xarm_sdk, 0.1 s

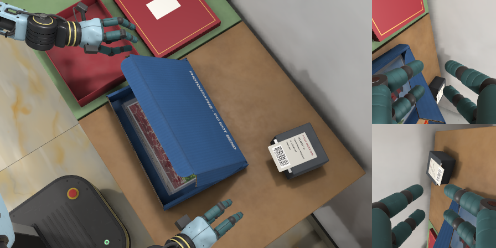R 475 -344 226, 88 -3 -47, -47 -6 -88, 24, tips 18 -21 131, 19 20 131, -19 20 131, -19 -20 131. L 558 163 221, 80 -37 -47, 42 -20 88, 25, tips 19 21 131, 19 -20 131, -19 -20 131, -19 20 131. Base. Camera 331 -358 1221, 19 23 -95, 79 -61 1
right.set_servo_cartesian([475.1, -344.0, 226.1, -118.2, -3.8, -89.7])
right.set_gripper_position(184)
right.move_thumb(18.2, -20.5, 131.5)
right.move_index(18.6, 19.8, 131.0)
right.move_middle(-18.6, 20.4, 131.1)
right.move_ring(-18.6, -19.7, 131.3)
left.set_servo_cartesian([557.7, 162.9, 220.7, 118.0, -0.3, 64.8])
left.set_gripper_position(188)
left.move_thumb(18.5, 20.6, 131.0)
left.move_index(18.6, -20.3, 131.0)
left.move_middle(-18.6, -20.1, 131.3)
left.move_ring(-18.6, 20.0, 130.9)
base.move(0.0, 0.0, 0.0)

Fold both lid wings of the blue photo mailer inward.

right.set_servo_cartesian([472.9, -343.9, 224.1, -118.4, -3.1, -90.7])
right.move_thumb(18.2, -21.0, 131.1)
right.move_index(18.6, 20.3, 130.6)
right.move_middle(-18.6, 20.3, 131.1)
right.move_ring(-18.6, -20.2, 130.9)
left.set_servo_cartesian([558.1, 163.4, 220.6, 118.0, -0.3, 64.8])
left.set_gripper_position(187)
left.move_thumb(18.5, 20.9, 131.1)
left.move_index(18.6, -20.2, 131.1)
left.move_middle(-18.6, -20.6, 130.5)
left.move_ring(-18.6, 20.3, 131.0)
